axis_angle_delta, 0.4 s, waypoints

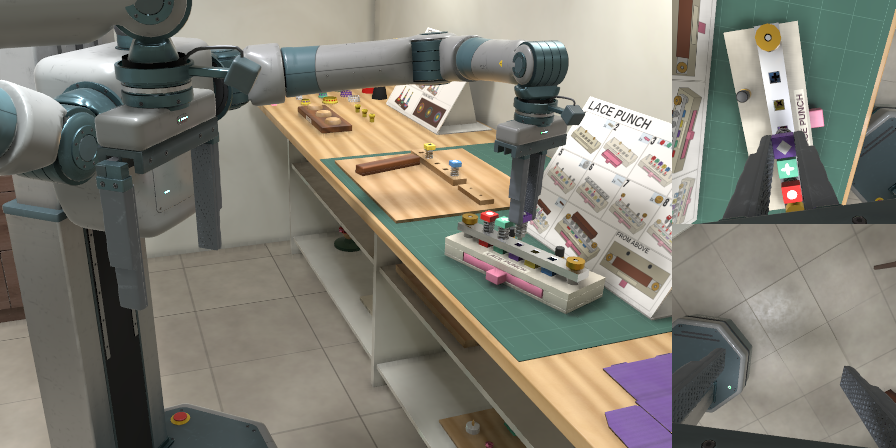R 400 -451 1072, 0 0 -100, 0 -100 0, 128. L 682 183 926, 0 0 -100, -55 -84 0, 23. Base. Camera 775 -987 1382, -32 86 -39, 94 35 0

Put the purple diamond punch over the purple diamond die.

right position: 0.0 0.0 0.0; rotation: -0.74 -0.67 0.00 0.1
left position: 0.0 0.2 -0.1; gripper: 0.0
base: 0.0 0.0 0.0
